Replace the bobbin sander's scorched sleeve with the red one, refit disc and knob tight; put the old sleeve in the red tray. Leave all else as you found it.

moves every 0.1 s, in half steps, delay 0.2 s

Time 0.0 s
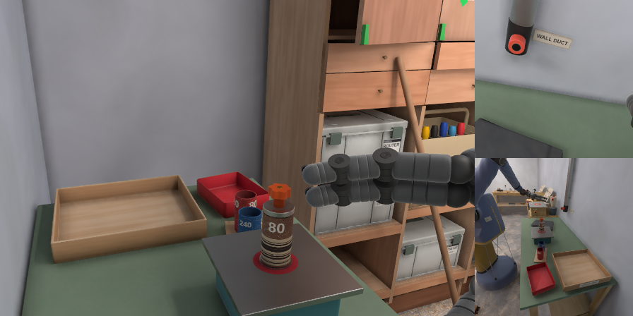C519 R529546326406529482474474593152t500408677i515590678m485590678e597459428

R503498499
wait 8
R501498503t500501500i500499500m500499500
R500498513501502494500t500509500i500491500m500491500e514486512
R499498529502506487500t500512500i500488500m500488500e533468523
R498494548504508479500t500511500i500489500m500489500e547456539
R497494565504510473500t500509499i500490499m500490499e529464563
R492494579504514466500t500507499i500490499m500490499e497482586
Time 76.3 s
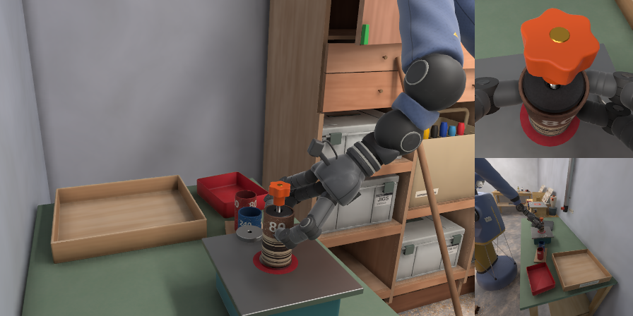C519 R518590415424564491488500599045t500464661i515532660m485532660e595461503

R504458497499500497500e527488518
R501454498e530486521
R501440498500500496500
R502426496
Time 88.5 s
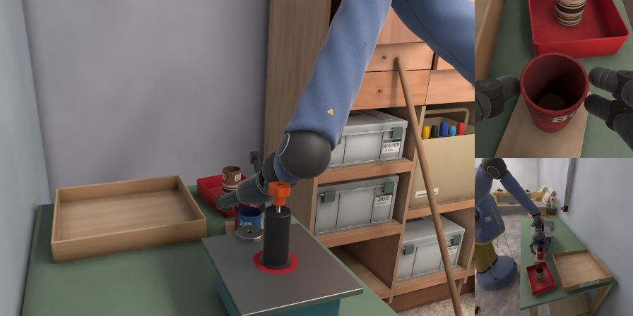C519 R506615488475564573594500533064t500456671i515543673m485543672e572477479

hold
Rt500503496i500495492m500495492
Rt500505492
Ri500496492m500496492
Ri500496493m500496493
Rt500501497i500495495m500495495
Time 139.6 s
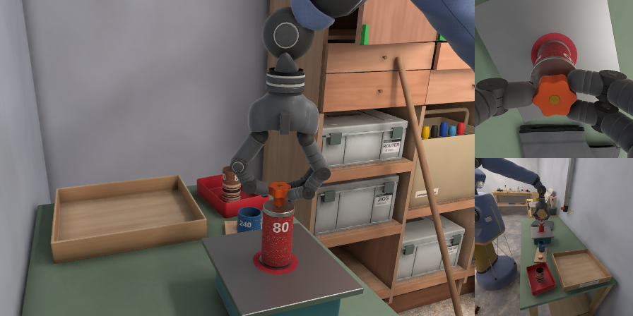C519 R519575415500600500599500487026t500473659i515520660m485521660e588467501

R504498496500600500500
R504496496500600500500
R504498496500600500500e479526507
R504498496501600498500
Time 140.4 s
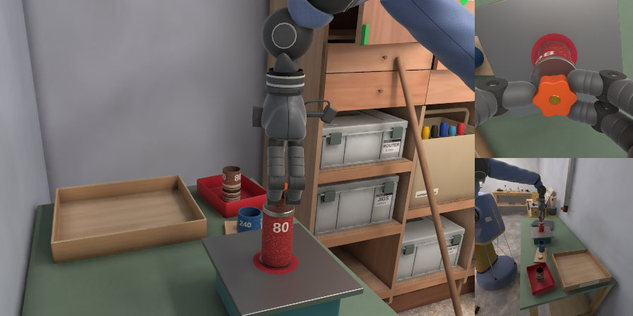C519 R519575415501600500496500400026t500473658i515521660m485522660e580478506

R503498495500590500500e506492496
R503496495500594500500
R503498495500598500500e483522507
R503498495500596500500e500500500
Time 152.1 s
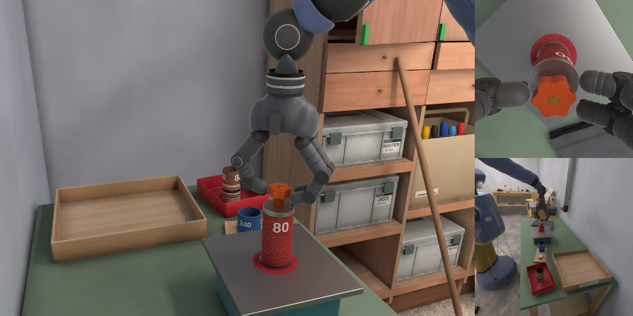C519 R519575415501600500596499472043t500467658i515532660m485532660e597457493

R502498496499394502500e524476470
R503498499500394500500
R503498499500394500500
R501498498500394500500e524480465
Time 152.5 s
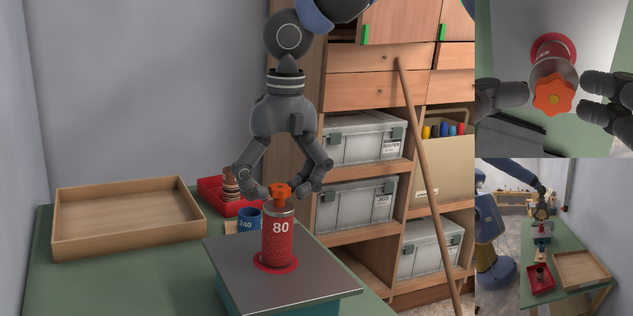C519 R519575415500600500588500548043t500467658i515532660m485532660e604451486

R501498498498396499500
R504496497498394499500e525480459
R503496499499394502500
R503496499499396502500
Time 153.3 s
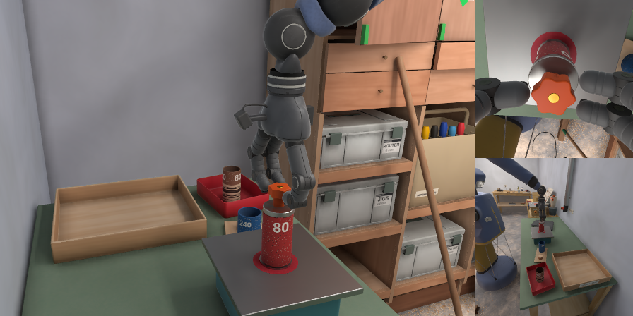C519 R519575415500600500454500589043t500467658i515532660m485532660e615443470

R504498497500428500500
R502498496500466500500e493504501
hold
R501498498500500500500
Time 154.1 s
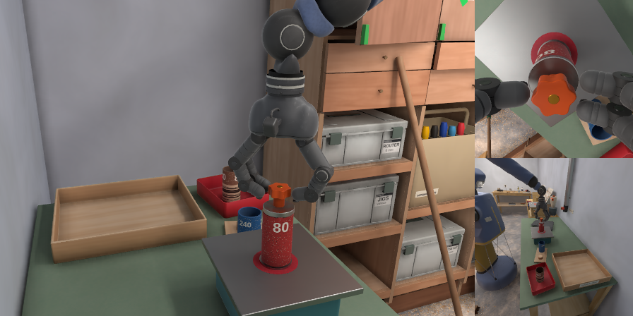C519 R519575415500600500408500539043t500467658i515532660m485532660e614443471

R501498498500504500500t500501498i500500498m500501499e481512520
R501498498500506500500t500507495i500495496m500497497e481512520
R501498498502506501500t500515492i500489494m500490495e484512519
R501496498502504501500e482512518
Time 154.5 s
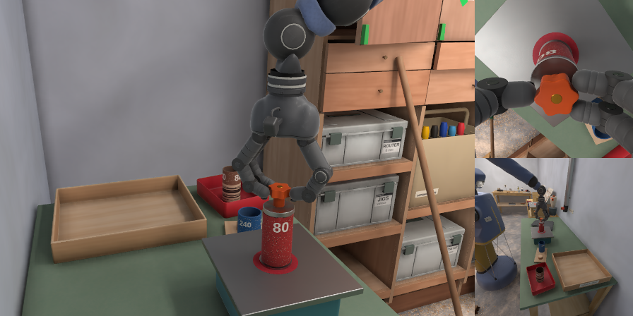C519 R520575415500600500409501542031t500472658i515526660m485526660e613444474

R501496498500504500500t500517492i500487495m500488496e482512518
R501496498500530500500e471520535
R500496500500572500500i500487496
R500496500500598500500t500517492i500486495m500488495
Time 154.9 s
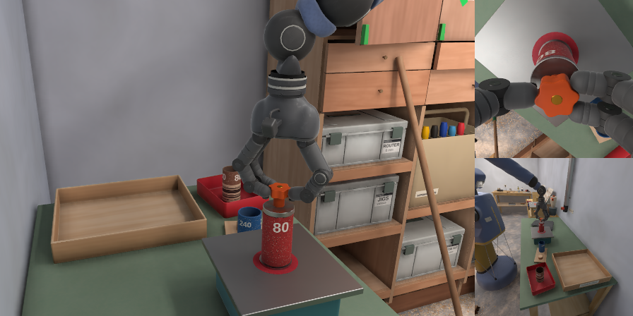C519 R520576415500600500411500545025t500475657i515523658m485523658e610446478

R500496500502606501500i500487495
R500498500502606501500t500517492m500489496
R502496501500606500500
R502498501500608500500t500515493i500489495m500490496e469530531
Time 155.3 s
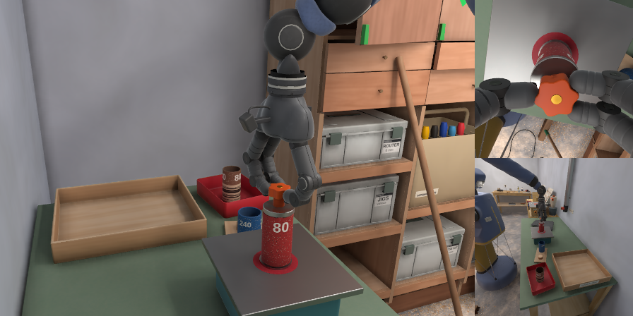C519 R519576415500600500454500589025t500475658i515522659m485523658e603451486

R502498501500608500500
R504498502500608500500t500514493i500490496m500491496
R504498502500606500500e471530526
R504498502500602500500
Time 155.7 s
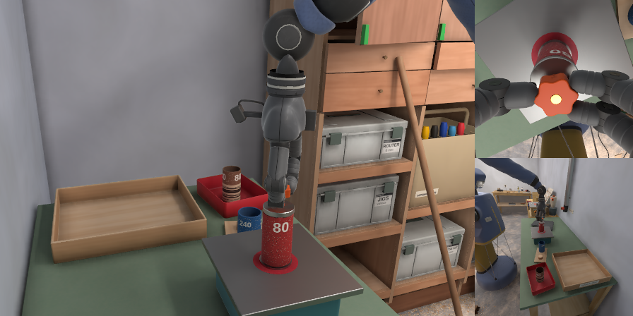C519 R519576415500600500529500596025t500475658i515522659m485523659e597457493

R506498501502602501500
R506498501500602500500t500514494e475528519
R506498501500602500500
R506498501500602500500
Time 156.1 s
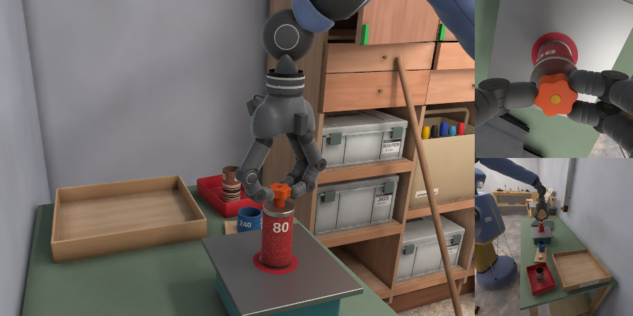C519 R519576415500600500587500549025t500474658i515522659m485523659e592463498

R506498501500602500500
R507498499500602500500e478528513
R507498499501602498500
R508498497501602498500
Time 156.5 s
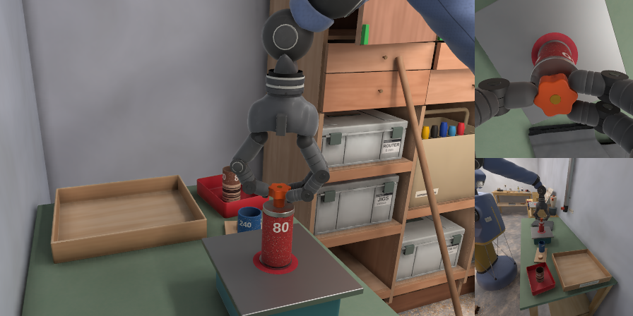C519 R519576415500600500597500477025t500474658i515522659m485522659e587469503

R507498499500602500500i500492497m500493497e479526512
R508498497502602501500
R506496496502602501500
R507498495500602500500e481526511
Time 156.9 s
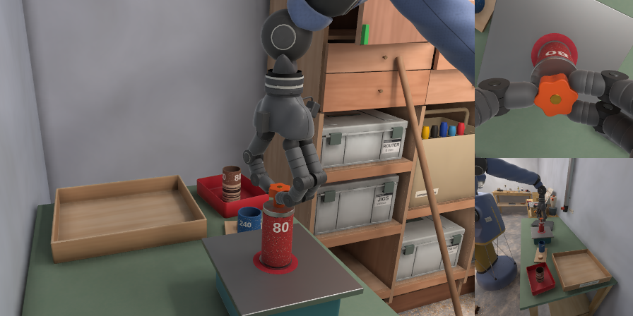C519 R519576416501600500556500417025t500475658i515522659m485523659e583474505

R507498495499600502500t500513494i500491496e484524510
R505498494500596500500t500512494e483522507
R505498494500592500500e496502498
R505498494502592501500e504492496
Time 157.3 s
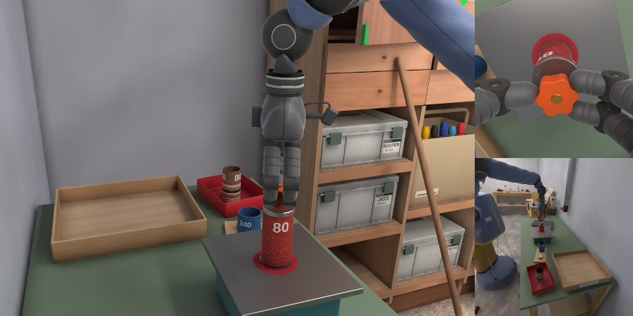C519 R519576416500600500485500401025t500475658i515522660m485523659e580479507

R503498495502596501500e496504498
R503498495500600500500
R503498495500596500500e492510503
R501498494502590501500e505490494
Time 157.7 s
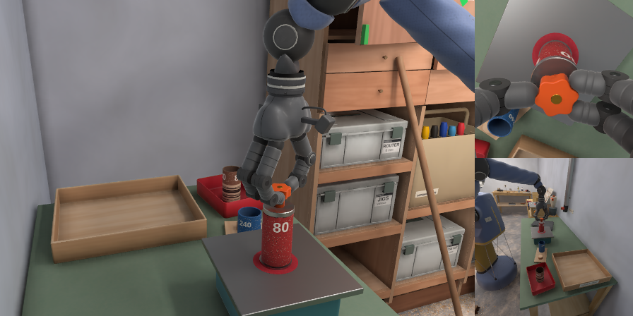C519 R519576416500600500425500434025t500475658i515522659m485523659e579479507

R501498494502566501500
R500498496500530500500
R500498496500508500500
hold
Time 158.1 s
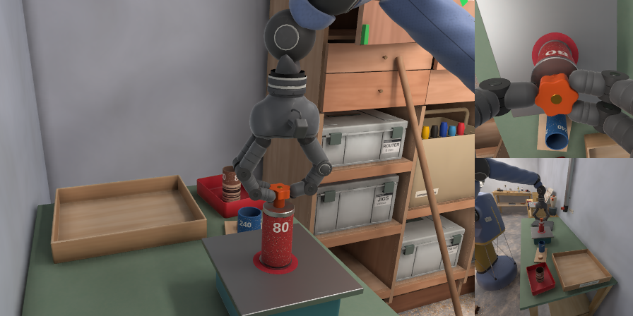C519 R520576415500600500401500490025t500475658i515522659m485523659e579479507

R502498496
hold
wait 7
R502498496500498500500t500508496i500494497m500494497e504496497
R500498496500496500500t500502499i500498499m500499499e508488493
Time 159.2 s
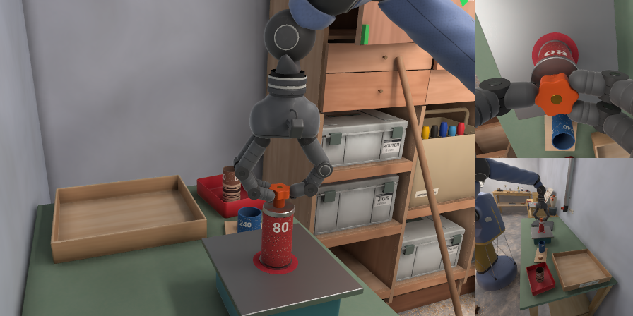C519 R520576415500600500400500494025t500475658i515522659m485523659e579479507

R500498496500494500500t500499500i500501500m500501500e509484491
R502498496500494500500t500498500i500502500m500503500e508486493
R501498498500496500500t500497500i500504500m500504500e501498498
R501498498500490500500t500495500i500506500m500506500e492510503
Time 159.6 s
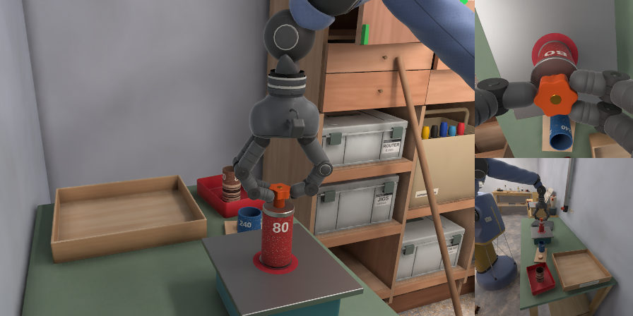C519 R519576415500600500400500491028t500473658i515523660m485524659e580477506

R501498498500456500500t500493501i500508500m500506500e497504501
R503498499500420500500t500495500i500506500m500504501
R504496497500402500500t500498500e514480489
R502496496500398500500m500501501
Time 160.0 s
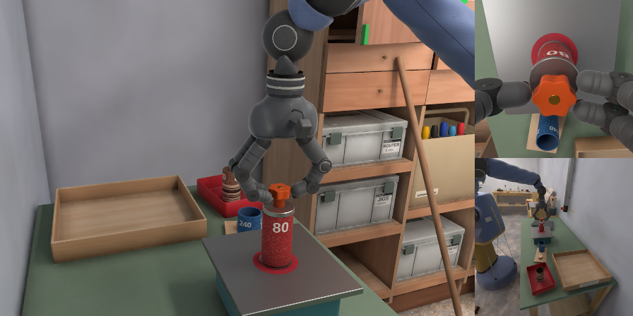C519 R519576415500600500405500469040t500467659i515530660m485530659e581476506

R502496496500400500500e515478487
R501498498500398500500
R503498499500398500500e518478487
R503498499500400500500
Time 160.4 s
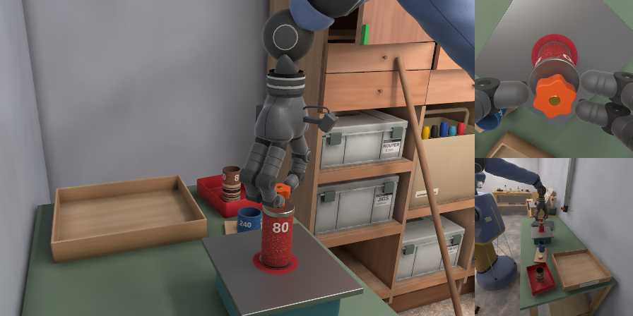C519 R519576415501600500452500412043t500466658i515532660m485532660e584472504

R504498497500400500500e519476485
R502498496499398502500
R504498497500398500500e521476481
R503498499500400500500
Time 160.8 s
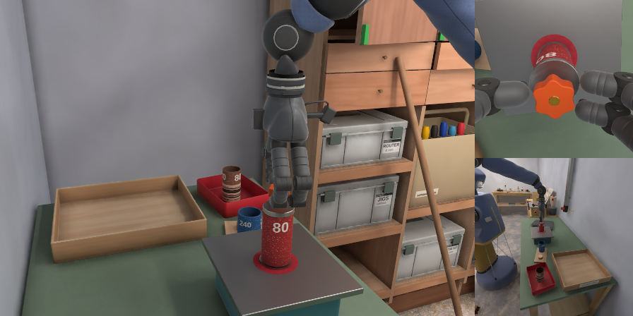C519 R519576415500600500524500403043t500466658i515532660m485532660e589466500

R501496498500400500500e521476479
R501496498500398500500
R504496497500398500500e523474476
R502498496500398500500
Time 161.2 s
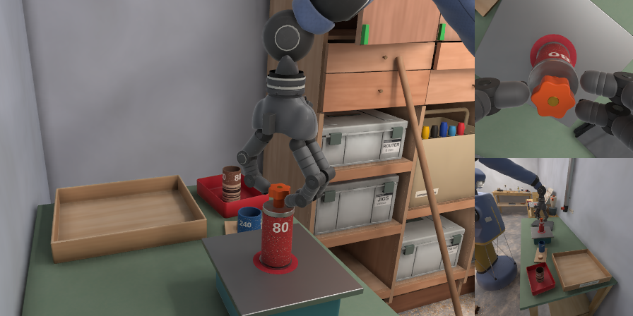C519 R519576415500600500584500445043t500466658i515532660m485532660e594461496

R501498498500396500500e524476474
R503498499500396500500
R503496499497396501500e525476472
R501496498497394501500
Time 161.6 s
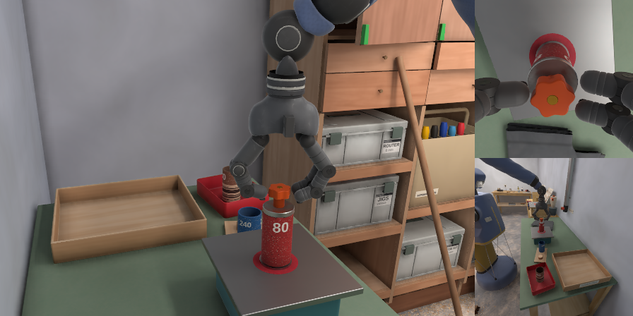C519 R519576415501600501598499519043t500466658i515532660m485532660e599455490

R504498497500394500500
R504498497500394500500
R502498496500394500500e524478461
R501498498500394500500
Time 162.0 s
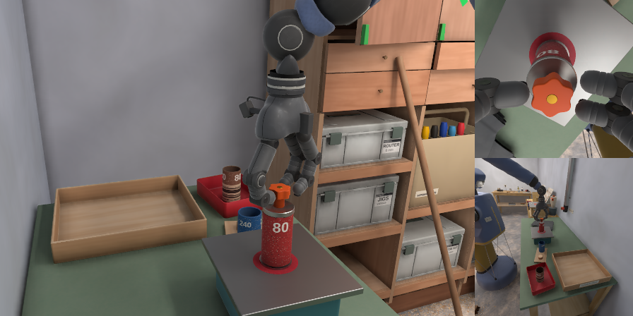C519 R520576415501600500557499583043t500466658i515532660m485532660e605449484

R503498499500396500500
R503496499498396499500e523484462
R501498498498398499500
R501498498499402502500e509494482
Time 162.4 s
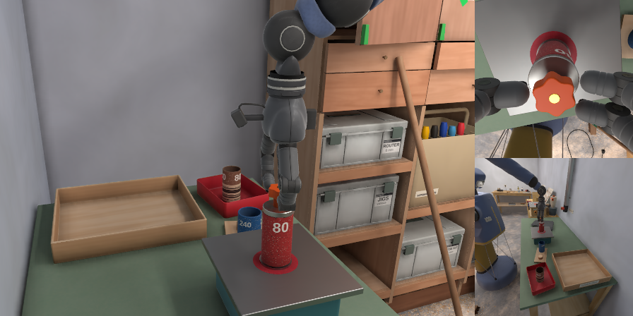C519 R519576415500600501482499598043t500466658i515532660m485532660e611445475

R503498499499404502500e497502501
R502498501498404499500e493504505
R501498498500424500500e493504501
R502498496500462500500
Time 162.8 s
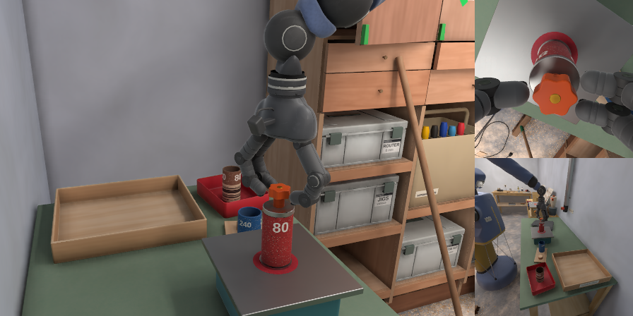C519 R519576415500600500421500561043t500466658i515532660m485532660e615442470

hold
hold
Rt500505500i500496500m500496500e490506506
R501496498500504500500t500513500i500489500m500488500e486508515
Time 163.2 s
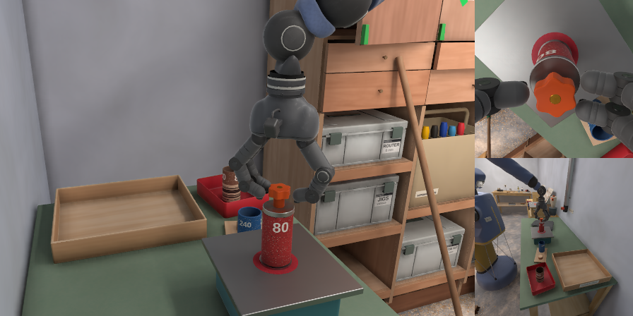C519 R519576415500600500408500539043t500466658i515532660m485532660e614443471

R501496498500506500500i500489500m500488500e484510519
R504498497502506501500t500510500i500488500m500488500e482512518
R502498496502506501500t500499498i500500499m500500499e482512518
Rt500505495i500494496m500496496e482512518
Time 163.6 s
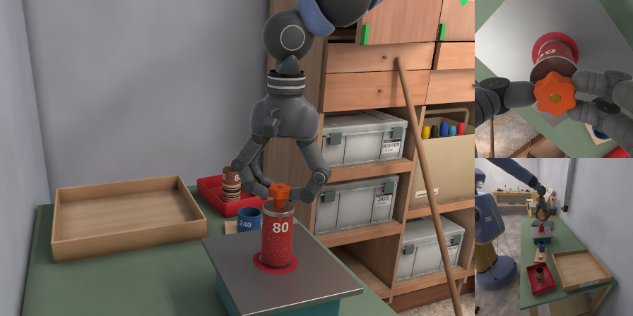C519 R520576415500600500409500542026t500475659i515525660m485522660e613443473

R501500498500504500500t500512491i500489493m500491493
R501498498500512500500t500515492i500487494m500489494e479516525
R502496496500546500500t500517492i500485494m500488495e466526541
R501494498500584500500
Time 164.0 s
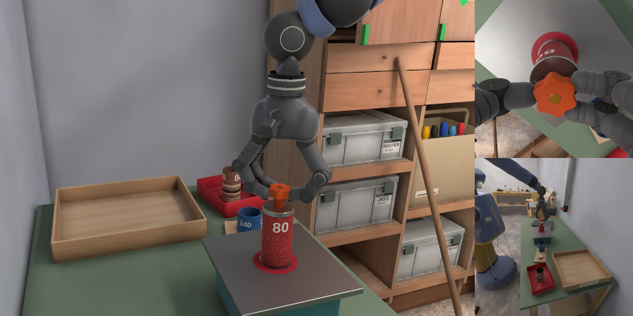C519 R520576415500600500411500545024t500475657i515524659m485520658e610445477

R501494498500604500500i500484494m500488496
R501494498502606501500
R501496498502608501500
R501496498500608500500
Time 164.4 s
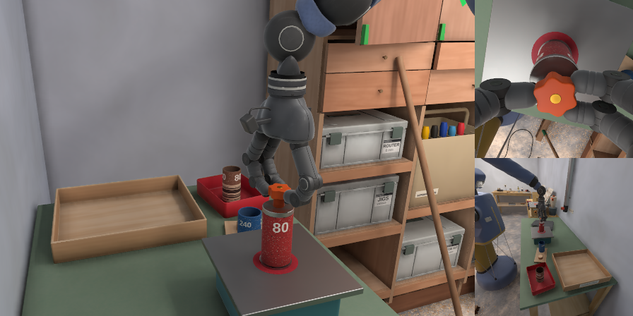C519 R520576415500600500452500588023t500476657i515523659m485519659e604450486

R500496500500608500500e470530530
R500496500500606500500
R502496501500604500500
R502496501500604500500e472528524
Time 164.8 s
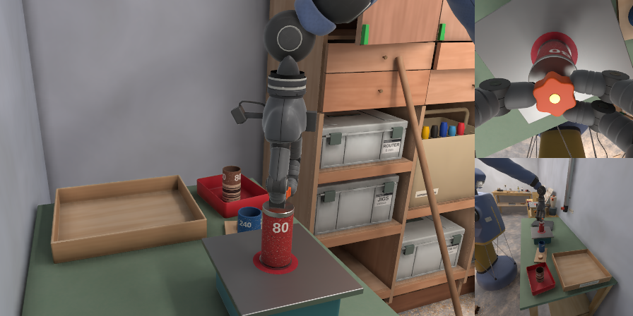C519 R519576415500600500528500596023t500475658i515523660m485519659e598456493

R502496501500604500500
R502496501500602500500
R504496502500602500500e474530521
R504496502500604500500
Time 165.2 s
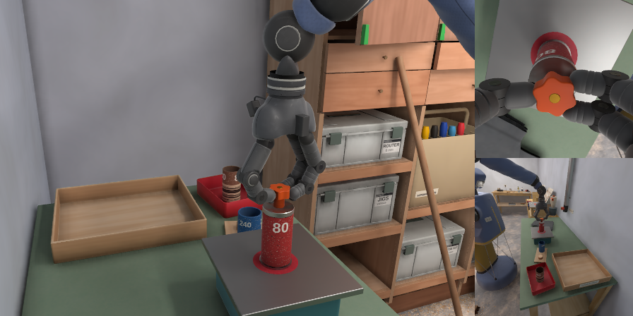C519 R519576415500600500586500551023t500475658i515523660m485519659e592462497

R505496503500598500500
R504498497500478500500e501496494
hold
R504496497
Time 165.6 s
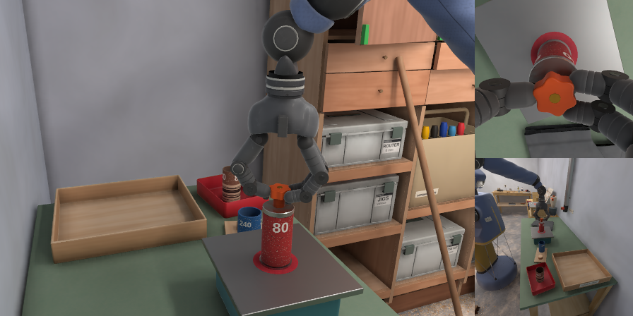C519 R519576415500600500599500489023t500475658i515523660m485519659e587468502

hold
hold
R503496499500516500500
R503496499500532500500
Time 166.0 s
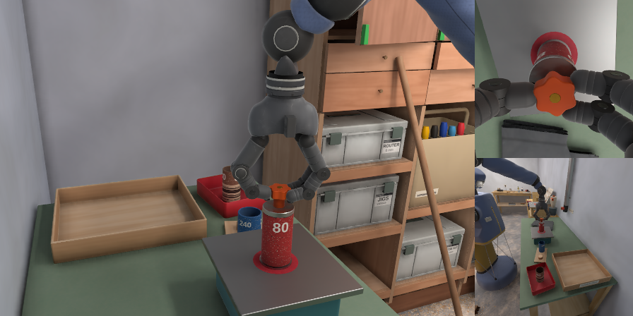C519 R519576415500600500599500516023t500475658i515523660m485518659e589466500

R504496497500538500500
R504496497502540501500
R504496497502544501500
R504496497499542502500
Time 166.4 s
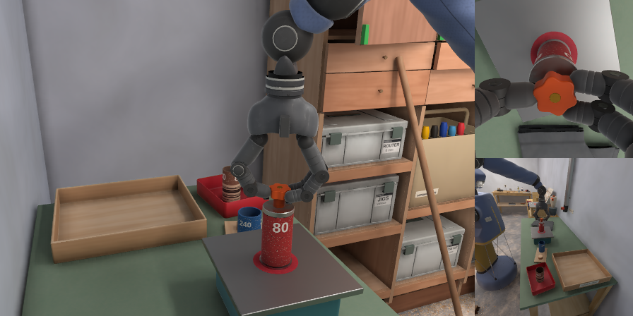C519 R519576415500600500600500494023t500475658i515522660m485518659e588467501

R505496498499526502500
R505496498500512500500
hold
Ri500485492m500490495
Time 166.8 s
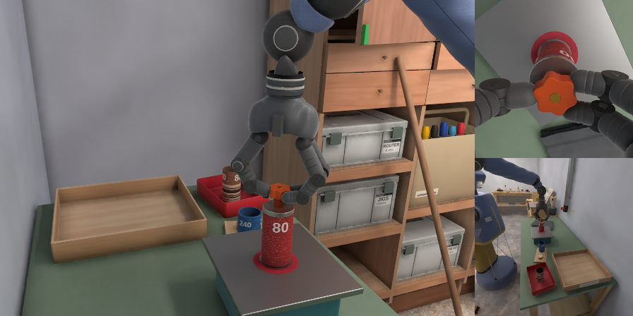C519 R519576415500600500596500473023t500475658i515522660m485518659e586470502

R503498499500500500500
hold
hold
hold
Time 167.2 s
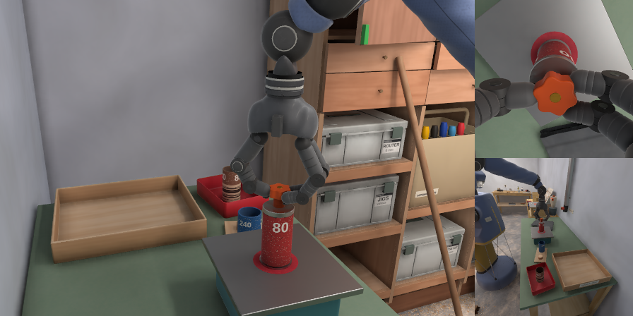C519 R519576415500600500596500473022t500475658i515522660m485518659e586470502

R501498498500500500500
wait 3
Rt500516493m500491496
R504498497t500508497i500492497m500495498
R505496498t500499500i500499500m500499500
R505496498500498500500t500498500i500501500m500501500
R505498498500496500500t500498500i500503500m500503500
